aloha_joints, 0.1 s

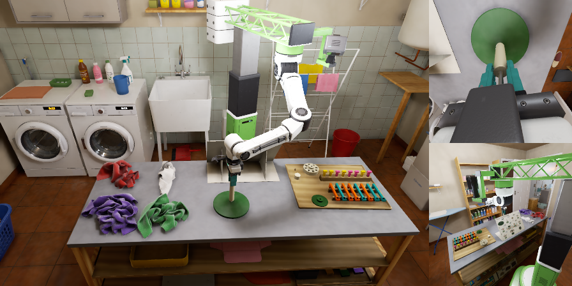R joints 20 73 95 70 -76 -79 -168, 610 -476 165, 0 0 -100, 97 -25 0, 25. Torso joints 587. Base. Camera 1477 -1005 1074, -74 37 -56, 44 90 0
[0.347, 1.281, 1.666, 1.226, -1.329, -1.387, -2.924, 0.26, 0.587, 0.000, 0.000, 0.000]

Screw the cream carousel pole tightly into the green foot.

[0.349, 1.274, 1.667, 1.218, -1.324, -1.382, -2.920, 0.13, 0.587, 0.000, 0.000, 0.000]
